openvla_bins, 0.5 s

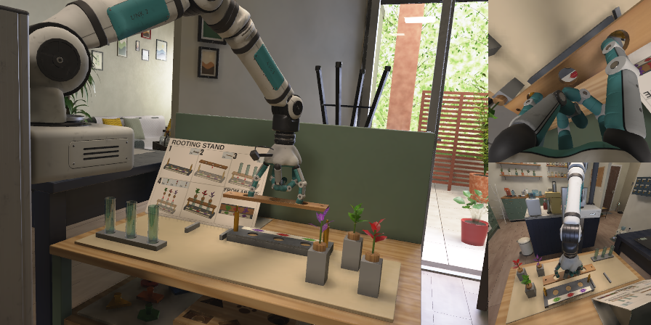R 103 94 1176, -7 99 14, 38 -11 92, 21, tips 0 28 99, 79 -25 150, 5 -12 116, -6 -13 116, -59 -17 150. Base. Camera 1282, 6 -99 -15

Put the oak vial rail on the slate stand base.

135 141 140 129 128 129 34 128 128 128 128 128 128 128 128 128 128 128 128 128 128 128 128 128 128
